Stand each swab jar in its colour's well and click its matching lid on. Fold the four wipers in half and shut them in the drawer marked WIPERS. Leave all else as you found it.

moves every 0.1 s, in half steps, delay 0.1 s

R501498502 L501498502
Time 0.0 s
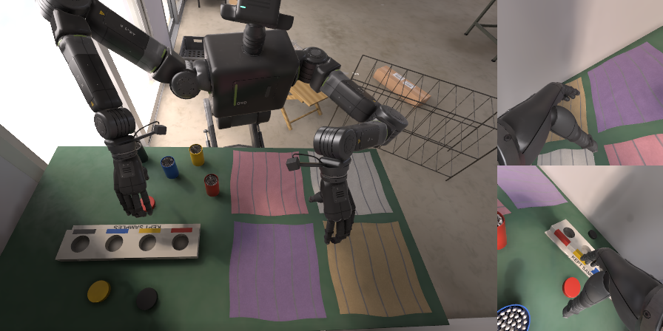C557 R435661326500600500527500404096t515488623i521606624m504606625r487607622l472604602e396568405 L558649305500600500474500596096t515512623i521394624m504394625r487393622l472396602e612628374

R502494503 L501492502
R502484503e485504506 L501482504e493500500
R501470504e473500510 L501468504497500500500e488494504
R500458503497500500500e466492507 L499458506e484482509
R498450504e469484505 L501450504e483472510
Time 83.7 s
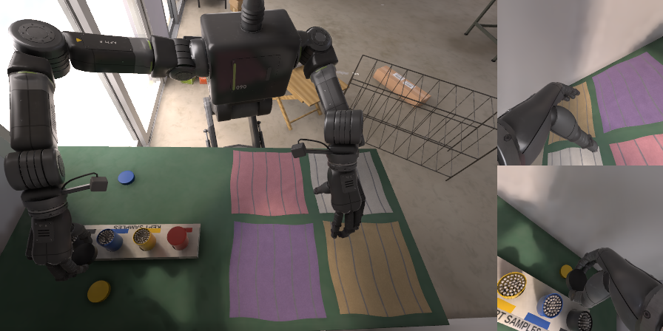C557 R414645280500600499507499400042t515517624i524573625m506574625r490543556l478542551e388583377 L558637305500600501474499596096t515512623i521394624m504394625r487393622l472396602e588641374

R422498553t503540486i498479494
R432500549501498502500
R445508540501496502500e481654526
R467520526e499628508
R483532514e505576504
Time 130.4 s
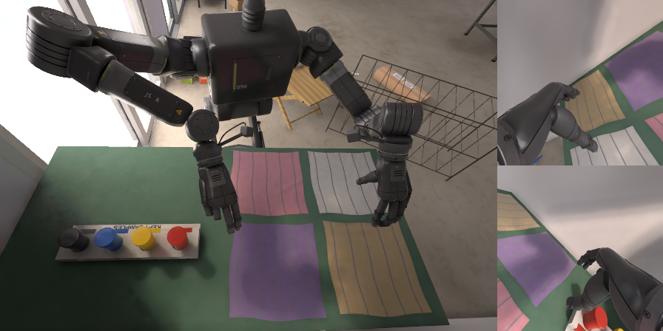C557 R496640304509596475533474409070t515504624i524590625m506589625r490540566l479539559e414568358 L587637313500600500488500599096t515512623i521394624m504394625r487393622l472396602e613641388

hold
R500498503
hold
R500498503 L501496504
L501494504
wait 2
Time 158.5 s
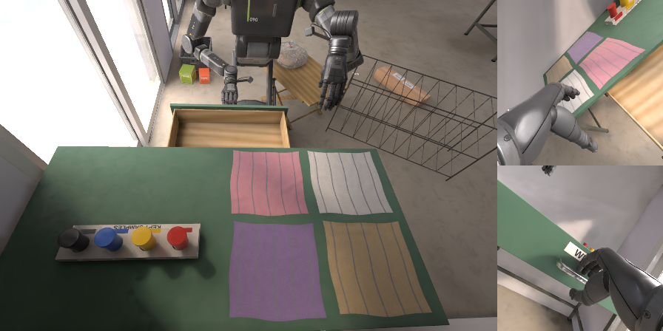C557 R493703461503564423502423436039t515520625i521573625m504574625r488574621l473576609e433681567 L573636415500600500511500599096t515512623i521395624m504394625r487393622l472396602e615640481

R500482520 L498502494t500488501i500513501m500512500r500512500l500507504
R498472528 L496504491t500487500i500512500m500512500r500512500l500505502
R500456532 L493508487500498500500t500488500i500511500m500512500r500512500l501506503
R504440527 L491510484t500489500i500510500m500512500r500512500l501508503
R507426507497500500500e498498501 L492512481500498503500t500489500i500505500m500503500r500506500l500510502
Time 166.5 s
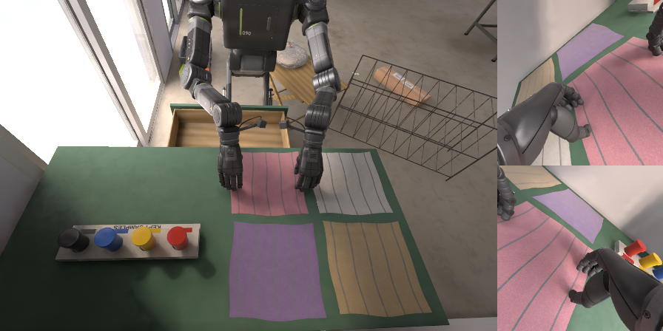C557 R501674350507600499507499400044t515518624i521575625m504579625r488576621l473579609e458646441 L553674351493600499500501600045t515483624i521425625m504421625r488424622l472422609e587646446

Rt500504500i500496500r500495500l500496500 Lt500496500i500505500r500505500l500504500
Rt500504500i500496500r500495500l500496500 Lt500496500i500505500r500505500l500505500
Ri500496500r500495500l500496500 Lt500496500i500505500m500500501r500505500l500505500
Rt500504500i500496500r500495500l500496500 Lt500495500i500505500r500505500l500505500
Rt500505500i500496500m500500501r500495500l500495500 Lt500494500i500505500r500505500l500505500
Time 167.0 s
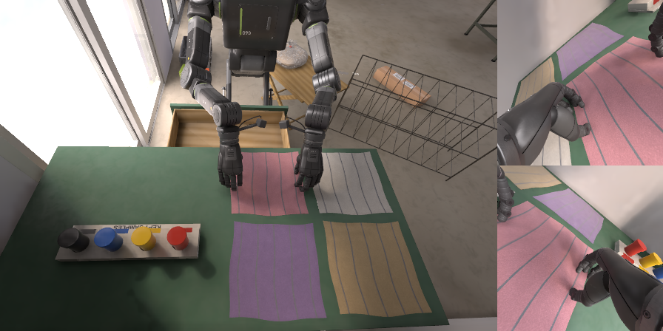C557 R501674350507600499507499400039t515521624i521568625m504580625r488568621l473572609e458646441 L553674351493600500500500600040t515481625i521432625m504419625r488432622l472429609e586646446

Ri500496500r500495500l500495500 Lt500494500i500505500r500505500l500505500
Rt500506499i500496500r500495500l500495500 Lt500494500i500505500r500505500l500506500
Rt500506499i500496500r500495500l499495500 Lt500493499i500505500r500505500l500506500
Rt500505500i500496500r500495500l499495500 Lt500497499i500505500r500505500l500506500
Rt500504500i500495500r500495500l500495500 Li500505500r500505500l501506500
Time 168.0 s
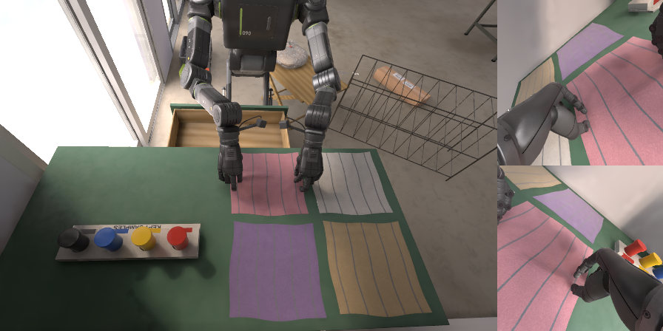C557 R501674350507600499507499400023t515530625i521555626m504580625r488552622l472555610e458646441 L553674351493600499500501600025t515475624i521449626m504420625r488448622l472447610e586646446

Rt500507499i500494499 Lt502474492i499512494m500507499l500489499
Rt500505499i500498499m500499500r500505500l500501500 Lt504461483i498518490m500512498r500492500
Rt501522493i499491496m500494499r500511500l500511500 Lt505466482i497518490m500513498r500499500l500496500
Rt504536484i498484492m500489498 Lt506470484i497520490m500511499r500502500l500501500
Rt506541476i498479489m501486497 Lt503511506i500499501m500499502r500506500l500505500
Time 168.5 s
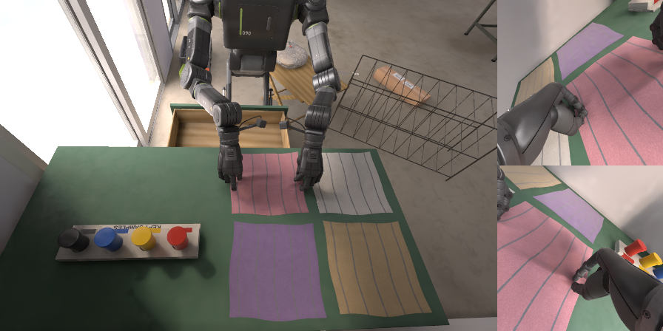C557 R501674350507600500507499400012t515537624i521547624m504580625r488553622l472554610e458646441 L553675351493600499500501600000t512453618i521454624m504428623r488441622l472439609e586646446

Rt507535478l500502500 Lt503514509m500501502
Rt508525484i497479489m500491499r500499500l500499500 Lt504510507r500506499l501505500
Rt508516490l500498500 Lt505504504m500502502r500506499l501505500
Ri498484490m500494499r500498500l500498500 Lt505501503m500503501r500506500l500505500
Rt509516490i498483490m500493499r500498500l500498500 Lt505500502m500504500l500505500
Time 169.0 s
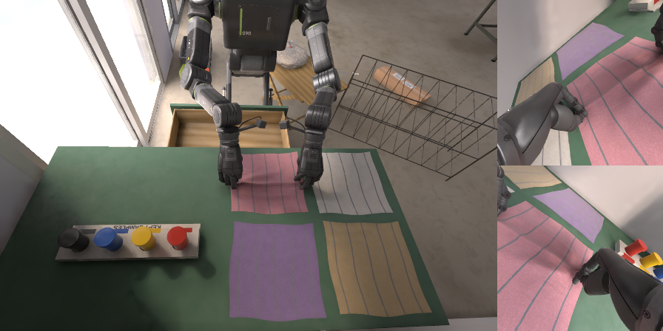C557 R501675350507600500507499400000t511560614i520541622m504570623r488557622l472560610e458646441 L553675351493600499500501600000t510455622i521454624m504431625r487449621l473446609e587646446

Rt509517490 Lt505500502m500505500
Ri498485491 Lt505498501i500502499m500501500r500497500l500501500
R500498503500500500500r500499500l500499500 L500498503500500500500t506485493i498511495m500505498l500497500
Rt509518489 Lt509470482i497519490m500511496
Rt509518488m501493498r500499500l500499500 Lt510464476i497524487m500513496r500500499l500499500
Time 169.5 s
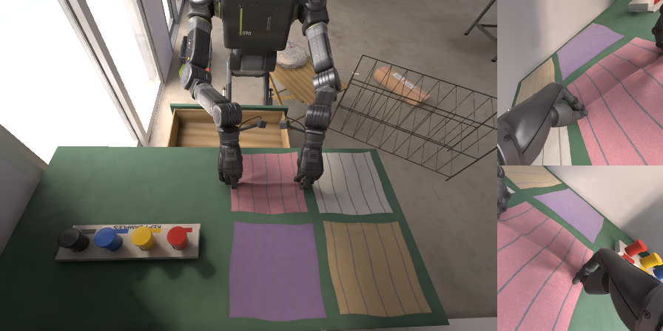C557 R501674350507600499508499400000t511560615i520541622m504569624r488555622l472558610e458646441 L553674351493600499500501600000t510450623i521453625m504433625r487450622l472450609e587646446

Lt511466478r500501500
Lt510469480i497519489
hold
Lt510473482i497518489m501513495
Rt508510494i499491495m500495499r500504500l499503500 Lt509482489i498510494m501510496r500496501l499496501
Rt505485505i501512503m500503500r500510501l500511501 Lt506510502i500489502m500499498r499485501l498485502
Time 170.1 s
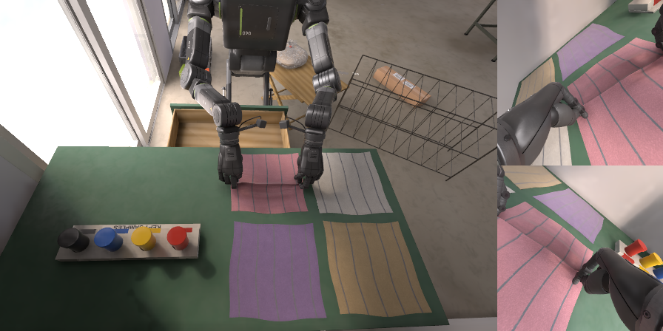C557 R501674350507600500507499400000t511560615i520541622m504569624r488555622l472557610e458646441 L553674351493600499500501600000t510442619i521458622m504433626r487450622l472448609e587646446

Rt502465509i502534504m500510501r500521500l500518501 Lt504536506i501467504m500489500r499473501l499476501
Rt503458509i502536504m500512501r500517500l500518500 Lt502544506i502467504m500487500r500473499l501476499
Rt504462506i500525502m500512502l501511499 Lt504540504i501471502r501484498
Rt503481501i499516499m500509501r500508499l500509499 Lt502518500i499484499m500492500l502492499
Rt502489500i499513499m500506501l500505499 Lt502507499i498487499
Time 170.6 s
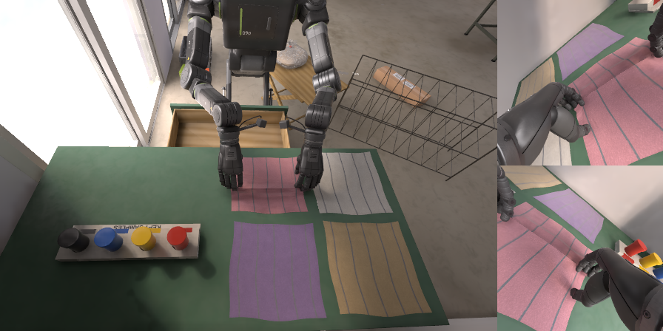C557 R501674350507600500507499400044t514518624i521573626m504579625r488576622l473578610e458646441 L553674351493600499500501600047t514485624i522425625m504421625r487419622l472419610e587646446

Rt501494500i499512499m500505501r500504500 L500498500t501501500i499490499
Lm500499501
Ri500498500 Lt500499501i500495500m500501501
Rt500503500i501498501m500502501r500497500l500498500 Li500497501
Rt500511499i501494501m500499500l500497500 Lt500499500m500502500
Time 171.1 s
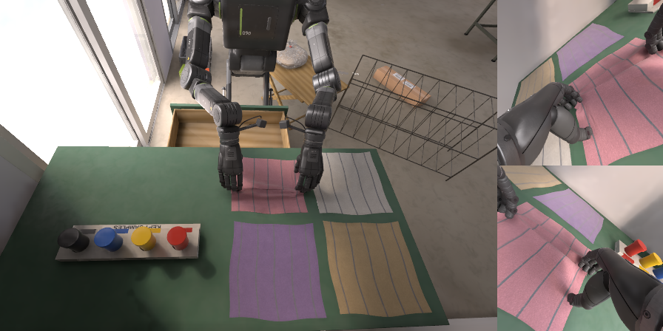C557 R501674350507600499507499400057t515511624i520584625m504581625r488581622l472582609e458646441 L553674351493600499500501600056t515488624i521417624m504416626r487419621l473417610e587646446

Rt501519498i500492500m500496500r500497500 Li500498501m500503500
Rt501521496i500490499m500495499l500498500 Li500499500
Rt500512498m500494499r500496500l500496500 Lm500504500
Rt499488502i500500501m500499501r500501500l500501500 Li500499500
Rt499481503i500506501m499504502r500504500l500505500 Lm500504499
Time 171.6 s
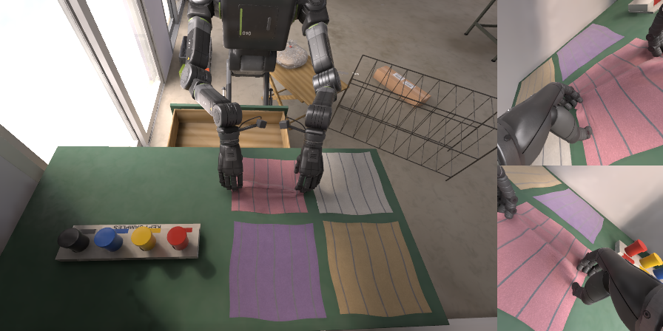C557 R501674350507600499508499400029t516532622i521575625m505577624r488576622l473578609e458646441 L553674351493600499500501600054t515487624i521418625m504418626r487419621l473417610e587646446

R498498504i500506501l500505500 L500498503
R498496501501500502500t500492500i500503500m499505501 L500496503500500497500i500499500
R497492500500498503500t500496500m500505501 L501492502500502497500
R497488502499498506500t500499500 L501486502499502496500i499500500
R497484502499496506500m500503500 L502482503499504496500
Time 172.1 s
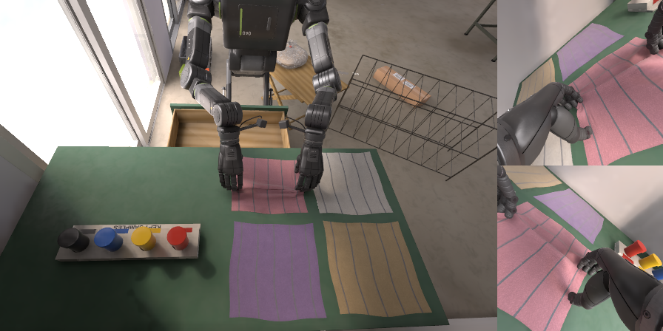C557 R501674350506600500508499400054t515513624i521581626m504582626r488580622l473583609e458645441 L554674351494600499501501600052t515487624i521418625m504421625r487419621l473417610e587645446

R498482504499496506500m500499499 L501482504500504493500i500501500m501501500
R498484504m500498499 L501486504m501500500
R498490504500498503500 L500490503m500499500
Rm500499500 Li500501500
Lm499499500
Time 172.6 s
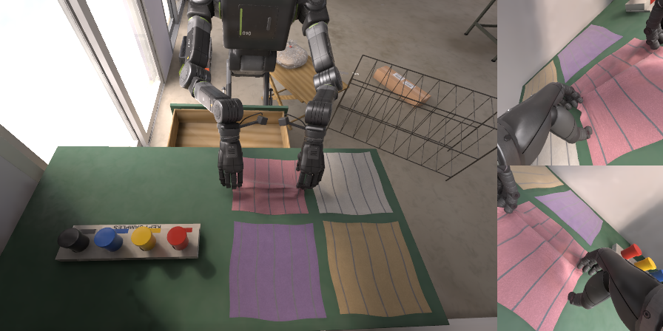C557 R500671350502600499511499401053t515513624i521581626m504581625r488580622l473583609e458644440 L554671351498600499503501600052t515487624i521419625m504421625r487419621l473417610e587644445

R501498502
L500498503499500498500
hold
hold
hold
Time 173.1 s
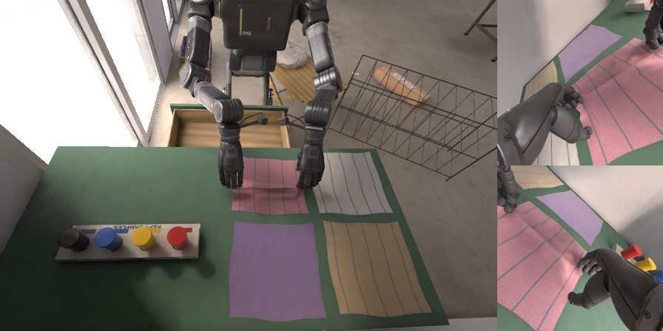C557 R500671350502600499511499401053t515513624i521581626m504581625r488580622l473583609e458644440 L554671351498600499503501600052t515487624i521420625m504420625r487419621l473417610e587644446

hold
R499496506
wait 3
Lt500501500i500499500
Lt500505501i501493501m501496501r500505499l500501500
Lt500514501i502485501m501488501r500522490l502515498
Lt500521499i502479499m502480501r502539468l505535486
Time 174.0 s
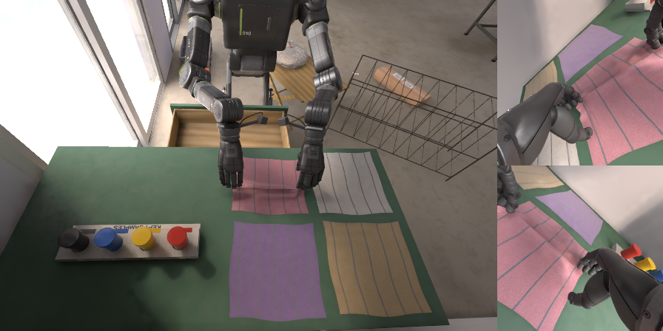C557 R500671350502600499511499401053t515513624i521581626m504581625r488580622l473583609e458644440 L554671351498600499503501600059t515490625i521415626m504418625r487423620l473419610e587644446

Lt500519498i502486499m502479500r503532452l506539465
Li501490498l503525455
Lm501494499
Ll500500486
Lr500500495l500499496
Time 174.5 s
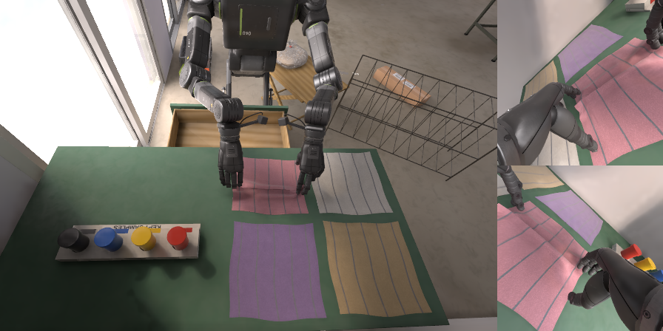C557 R500671350502600499511499401053t515513624i521581626m504581625r488580622l473583609e458644440 L554671351498600499503501600096t515512623i524394624m506394626r490460571l478462562e587644446

hold
Rt500495501i500506501m500503501r500496499l500499500 Lr500500498
Rt500486501i501513501m501511501r500480490l502485499 Lr500500499
Rt500480499i502520499m502520500r502462468l505464486
Rt500481497i502518497m502521499r502467454l506460464
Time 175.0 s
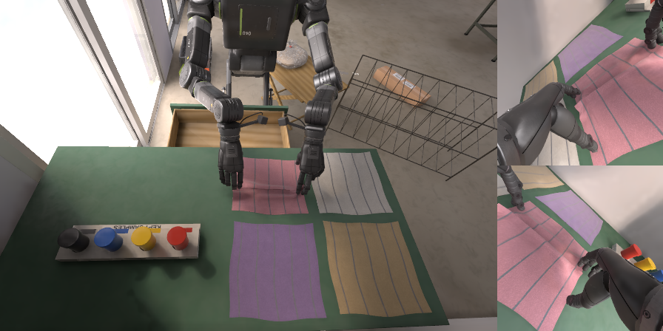C557 R500671350502600499511499401072t515503625i522591627m505588626r488565615l474572609e458644440 L554671351498600499503501600096t515512623i524394624m507394625r490460566l478461560e587644446

Rt500488498r502484462l504476458
Rl501493471
hold
Rr500500498l501500497
Rt500505501i500490501m500495500r500501496l500501496 L500496500t500495501i500505501m500505500
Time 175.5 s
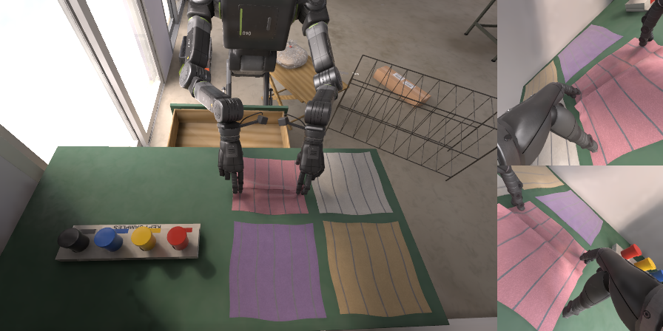C557 R500671350502600499511499401096t515488623i523606624m506606625r490540570l479538564e458644440 L554671351498600499503501600096t515512623i524394624m507394625r490460566l478461560e587644446

R500498500497500500500t500510501i500484501m500489500l500501496 L500496500498500501500t500490501i500511501m500510500
R500496500494500499500t500515501i500485501m500488500 L499494498496500501500t500488501i500512501m500512500
R502494499492500499500t500513500i500487500m500488500r500500499 L500494497491500501500t500487500i500512500m500512500
R503492498487500499500t500512500i500494500m500488500 L501492494487500499500t500488500i500511500m500512500
R504490495483500500500t500506500i500495500m500488500 L501490492483500500500t500488500i500511500m500512500
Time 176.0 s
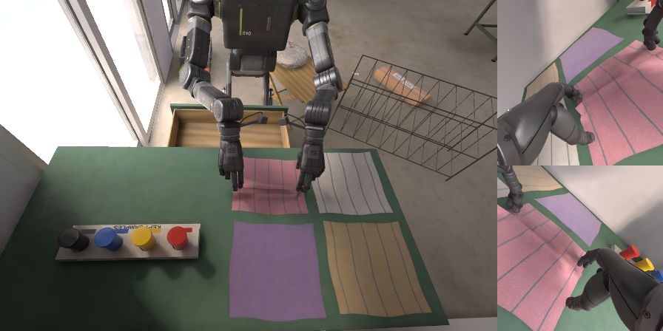C557 R501670350503600495511495401068t515504624i523585625m506590625r490540566l479539560e457645441 L554670350498600495503505600071t515496624i524410626m506409625r490460566l478461560e587644446

R503488493480500500500t500506500i500496500m500495500 L499486488478502501500t500490500i500504500m500505500l501500499
R503486490476500497500t500501500i501500500 L500486486476502500500t500499500l501500500
R505488489473500497500t500510500i500496500m500496500r500500499l500500499 L500486483473500500500t500497500i500502500m500503500
R506490488470500497500t500501500i500499500m500498500r500499500l501500500 L499488481471500501500t501483498i499511499m500511498r500499498l500500498
R506498491476500497500t500506500i500496500m500497500r500499500 L500498486476500500500t500499500i500501500m500501500r500499500l499500500
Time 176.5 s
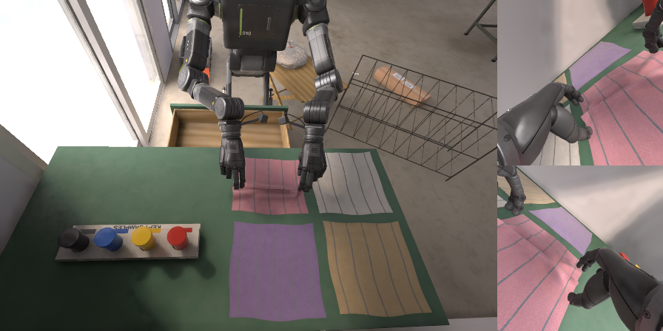C557 R502668346504597476510476404051t515514624i524580625m506581625r490540565l478539559e455650443 L554667345497597476504525597052t515486624i523419626m506419625r490460566l479461560e590648448

R503506493483500497500t500499500i500501500m501500500r500500501 L500506490484500502500i500499500m500498500r500500501l500500501
R500512497t500499500i500501500 L499514496
R499512498i500501500m500501500 L499512498
R500510500 L498510501
R500506500 L498506501t500501500
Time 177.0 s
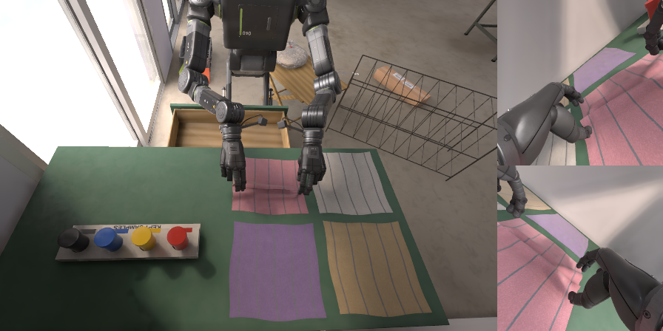C557 R503670344505594466510466406052t515514624i524580625m507580625r490540566l479539560e454654446 L554670343497594466504534594051t515486624i523420625m506420625r490460566l479461560e590652451

R500504503 L498504501
R500504503 L500504503
R500506503 L500506503
R498506501 L501506502
R498506501
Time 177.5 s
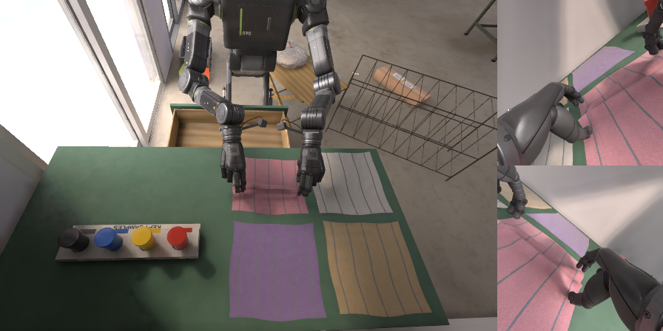C557 R503671344505594466510466407052t515514624i524580625m506581625r490540566l479539560e454655446 L554672343497594466504534594052t515486624i523420625m506420625r490460566l479461560e590653451

hold
L500502500
Lt500501500
Rt500498500
hold
L500502503t500501500
R500506503
R499506506t499498501 L500502507
R499504508 L500502510
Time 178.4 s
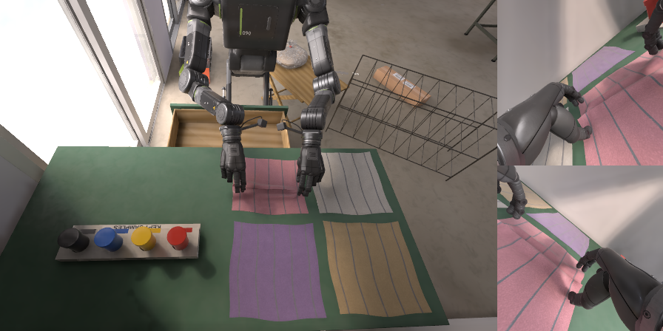C557 R503671344505594467510466406052t515514624i524580625m506581625r490540566l479539560e454654446 L554672343497594467504534594051t515486624i523420625m506420625r490460566l479461560e590653451

R497504512 L499502513t500503500
R497504517 L499500516
R497504520t500494500 L500500520t500506500
R498504521t500492500 L498498521
R498502521t500491500 L498500521t501507501
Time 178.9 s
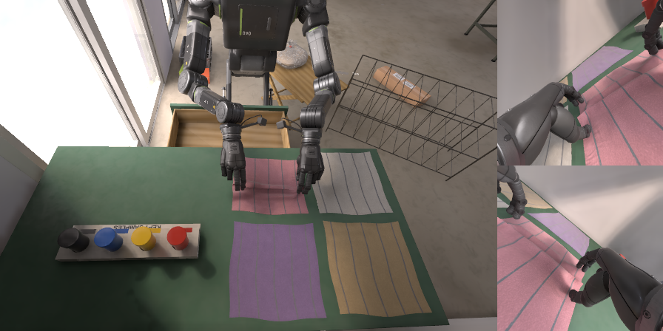C557 R503672346505594466510466407047t515518624i524580625m506581625r490540566l479539560e453656448 L554672345497594466504534594049t515484624i523420625m506420625r490460566l479461560e591655453

R498502521t500490500 L498500521t501507501
R496502522t500490500 L498500521t501507501
R496502522t500490500 L498500521
R497504520 L500502520t501507500
R497504517t500491500 L498502518t500508500
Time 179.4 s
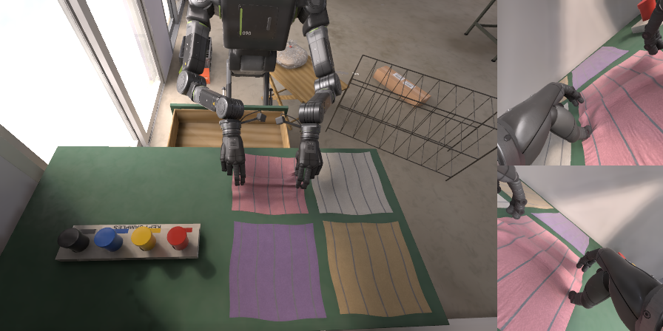C557 R502671351505594466510466407051t515515624i524580625m506581625r490540566l479539560e451659450 L553672350497594466503534594050t515485625i523420625m506420625r490460566l479461560e593657455

R499504516t500491500 L499502516
R498504514 L498502514t500508500
R498504511 L500502510
R499504508t500490500 L500502507
Lt500508500
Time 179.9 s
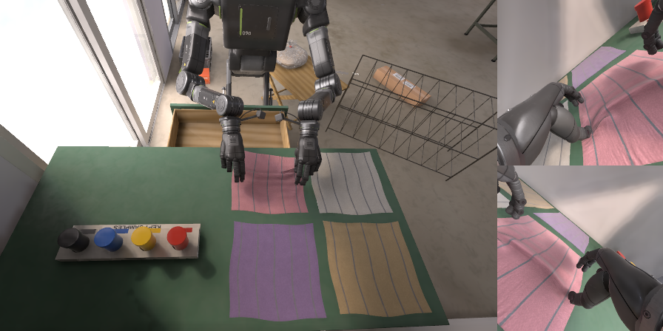C557 R502671354505594466510466407051t515514624i524580625m506581625r490540566l479539560e449660451 L553672353497594466504534594051t515486624i523420625m506420625r490460566l479461560e594659457

L501502504t500509500
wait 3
R500504503503500500500 L500502503502500499500t500509500
R500504503506502501500 L500502503504500499500
R498506501511502502500t500490500 L500504500512500499500
R500508500517502503500 L500506497517502500500t500509500
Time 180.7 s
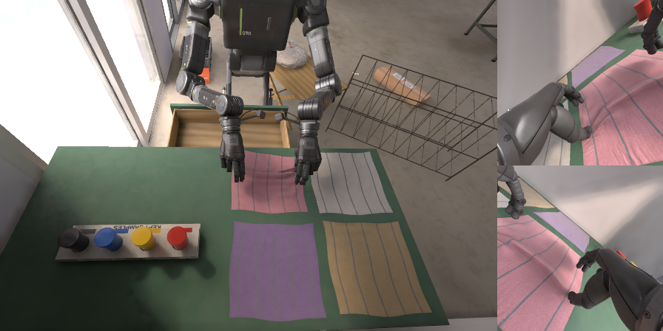C557 R502671354505594468510467406052t515514624i524580625m506581625r490540566l479539560e450660451 L553672353497595467504533594052t515486624i523420625m506420625r490460566l479461560e594658457

R500508500521502502500 L498508497522502499500
R500510500524502503500t499491500 L499508498523502498500
R499510498527502503500 L499508498526502499500
R499510498527502503500 L499508498526504499500t500508500
R499510498524502503500 L499508498523504498500
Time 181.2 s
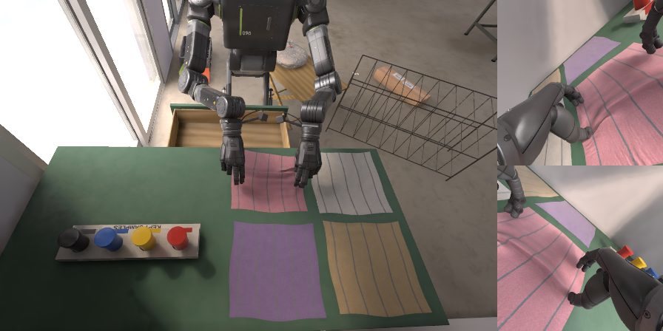C557 R502673353503599484508484402053t515513624i524580625m506581625r490540566l479539560e454654446 L553673352497599485505515599053t515488624i523420625m506420625r490460566l479461560e591652451

R500508500518502502500 L499508498519502499500t500506500
R498508501514502502500 L498506501514500500500
R500506503508502501500t499495501 L500504503509500499500
R498504504506500501500 Lt500498500i500502500m500502500r500500499l500500499
R499504506t500504500i500497500m500497500r500500499 Lt501488499i500505499m500505499r500500497l500500498
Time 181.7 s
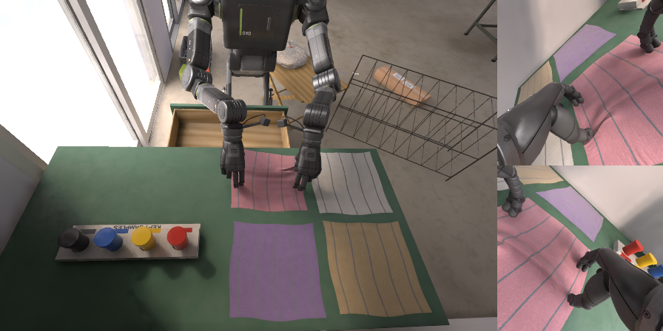C557 R502674353501600499507499400056t515510625i524580625m506580625r490540566l479539560e459648442 L553674352498600500507500600057t515491625i523420625m506419625r490460566l479461560e587646446

Rt501515498i500493500m500493499r500500497l500500498 Lt501478498i500509499m500510499l501500497
Rt502528494i499487498m500486497 Lt501475496i499511499m499512498r500500497
Rt503533492i499484497m500483496r500500497l500500497 Lt501484497i500508499r500500497l501500497
R498502501t502523494i499487498m500486497r500500497 Lt500493499i500507500m500507500r500500497
Rt502524490i498482495m499484495r500500497l501501498 Lt501486496i499513498m500511498r500500497l500500498
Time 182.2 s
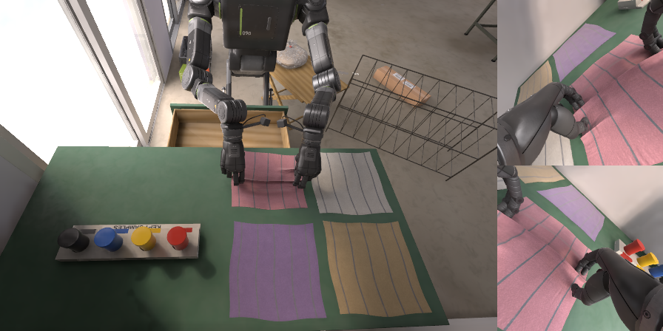C557 R502675353501600500507500400018t517535620i523568624m506568623r490540563l479539557e459648442 L553675352498600500507500600021t516467621i523431624m506431623r491460562l479461556e587646446

Rt502519491i498483495m499485495r500500497l501501498 Lt499509503i500498501m500497502r500500502l500500502
Rt498481508i501507503m500508505r500500505l500499504 Lt499510503i501497501m500496502r499500506l500500505
Rt499494504i501500501m500503503r500501504l500499503 Li501496501m500497502r500500503l500501503
Rt500505500i500494499m500497500r500501500l500500499 Li501498501r500500502l500500502
Rt499489503i501506502m501506502r500500502l500500501 Lt500502501m501500501
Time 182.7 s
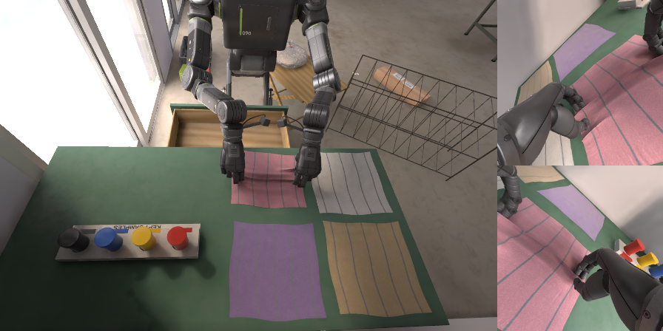C557 R502675353501600500507500400007t516539622i523561624m506561623r490540565l479539558e459648442 L553675353498600500507500600022t515471624i523434625m506433624r490460565l479461559e587646447

Ri501509502r500500502
Rt498484503i502511502l500500502 Lt499502501r500499501
Rt499490502i501509502m500505502l500500501 Li500498501m500499501
Rt499492501 Lt499503501
Rt499493501
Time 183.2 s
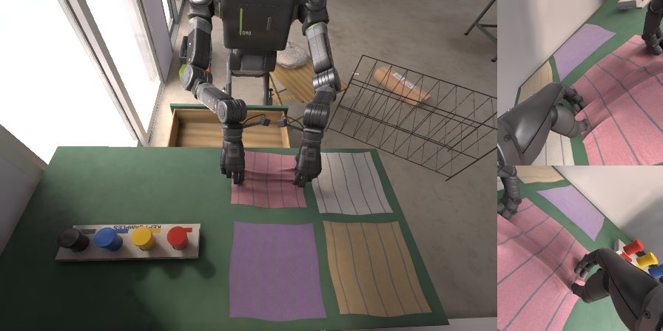C557 R502674353501600500507500400021t515530624i524567625m507565625r490540566l479539559e459648442 L553674352498600500507500600023t516472624i524434626m507434625r490460566l479461559e587646446

Rm500503501
Rt500497500i501501500m500502500 Lt499501500i500501500m500500501
Rt500504500i500494500m500496500 Lt499495500i500506500m500505500
Ri500493499 Li500507500
Rt500504500i500493499m500495500 Lt500494500i500507500m500506500
Rt500504500i500497499m500495500 Lt500494499i500508499m500501499
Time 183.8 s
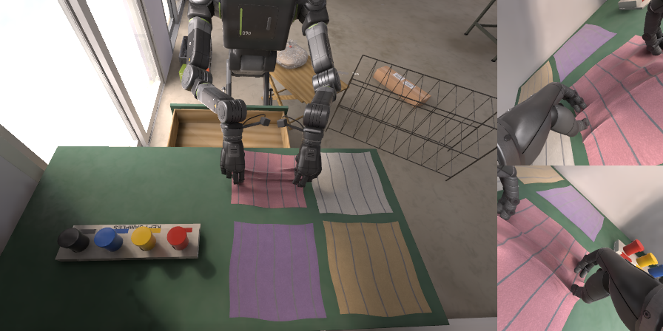C557 R502674353501600500507500400020t515530624i524566626m506564625r490540566l478539559e459648442 L553674352498600500507501600017t515469625i524438626m506436626r490460566l479461559e586646446

Rt500505500m500497500 Lt500493499i500508499
Rm500500499 Lt500494500i500507500
Rt500504500m500500499 Li499507499
Rt500505500 Lt500495500i499501499
Rt500505500 Lt500493500i499500499
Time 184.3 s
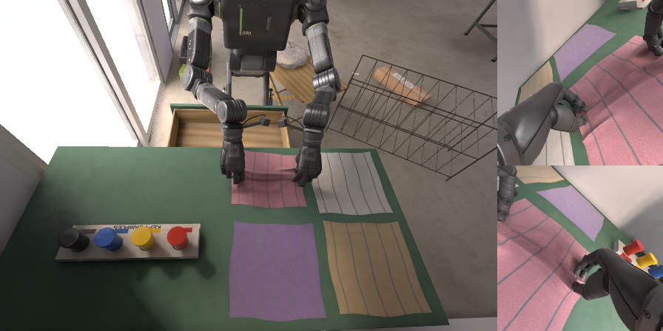C557 R502674353501600500507500400013t515535625i524563625m506563625r490540566l478539559e459648442 L553674352498600500507501600006t515463625i525446627m506437625r490460566l479461559e587646446

Rt500505500 Lt501493499
Rt500506499 Lt501493499
Rt500508499 Lt502488496i499507498m500504499r500500499
Rt501512496i499496499m500496499 Lt504472487i497515494m499511496r500500497l500500498
Rt503528487i498488496m499488495r500500497l501501498 Lt506459475i494522489m499518491
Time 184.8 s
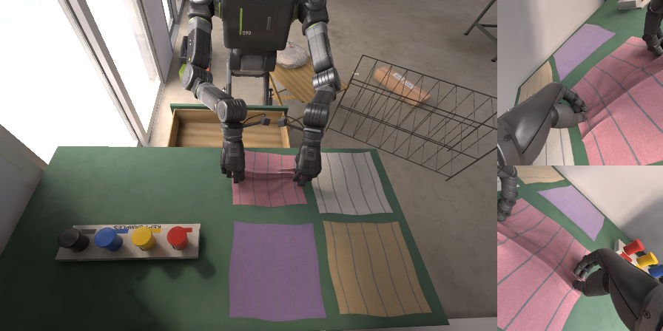C557 R502674354501600500507500400010t515538625i524563625m506563625r490540566l478539559e459647442 L553674353498600500507500600002t514458625i524445626m506438625r490460566l479461559e586646446

Rt506540476i497481492m499482491 Lt507457472i493524488m499516491r500500497l501500497
Rt506536476i497481492m499483491r500500497l501500497 Lt506458473m499514492r499500497
Rr500500497l500500498 Lm498514493l501499498
Rt506535477l500500498 Lr500500497l500500498
Rr500500497l500500498 Ll500500498
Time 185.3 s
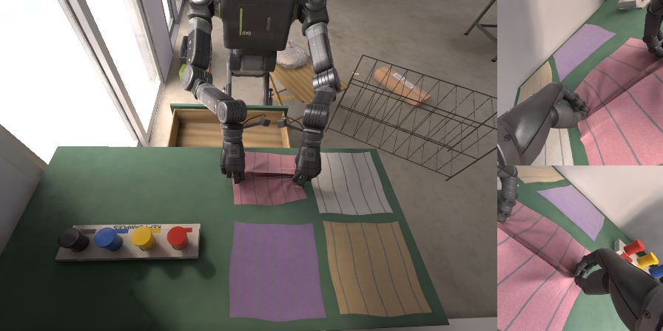C557 R502675353501600500507500400000t516548622i525559624m508559623r490540562l479539556e459648442 L553675352498600500507500600000t515454624i525448625m508443622r490460561l479461556e586646446

Rl500501498 Lr500499497l500500498
Rt505535477r500500497l500501498 Lt507461475r500499497l500499498
Rl500501498 Ll500499498
Rr499501498l500501498 Lr500499498
R500498503l500501498 L502498503l500499499
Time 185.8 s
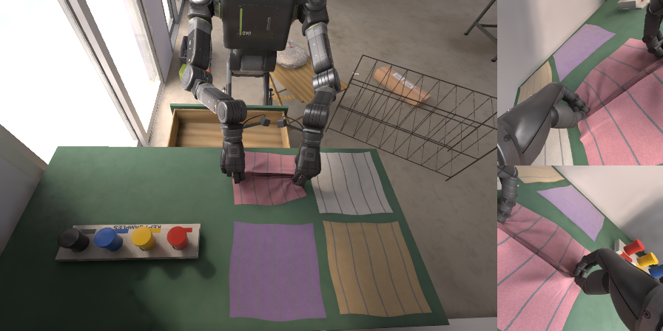C557 R502675353501600500507500400000t516548622i525559624m508559623r490540558l478541553e459648442 L553675352498600500507500600000t514454623i525448625m506443622r490459557l478460552e586646446

R498494501r500501499 L502494503r499499499
R498488501r500501499 L501488502r499498499l500499499
R497482502m497483492 L503482500500500500500
R497478502r500502499e494488495 L503478500r500499500
R497476502t506535477 L504474502e505484494
R496474501m500483491 L504472502
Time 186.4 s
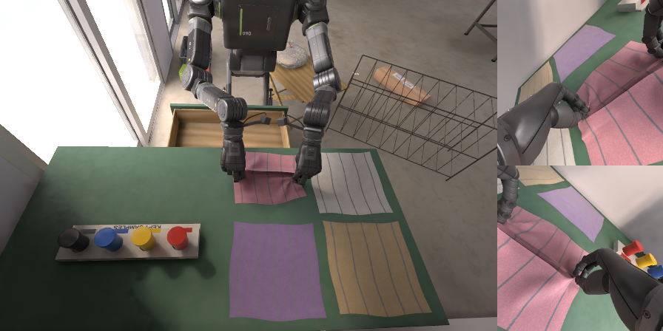C557 R502672353501600500507500400000t514548622i525558624m505559624r490542556l478542551e459647441 L552673352498600500507500600000t514453623i525449625m506443622r490457556l478458551e586645446

R496472501 L504470502
R496470501 L504472502
R496468501m504487493 L503468500
R496468501t505530479i495481492 L503466500
R494468502m503493496 L503466500
